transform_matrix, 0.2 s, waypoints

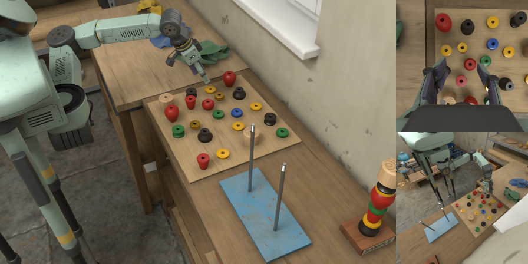R 724 176 148, 38 -3 -92, -6 -100 0, 66. Base. Camera 217 -881 953, 30 67 -68, 89 -46 -6
matrix: 0.923 -0.062 0.381 0.724 -0.056 -0.998 -0.026 0.176 0.381 0.003 -0.924 0.148; gripper: 0.066
base: 0.000 0.000 0.000

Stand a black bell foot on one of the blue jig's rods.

matrix: 0.886 -0.071 0.459 0.817 -0.063 -0.997 -0.032 0.156 0.460 0.000 -0.888 0.107
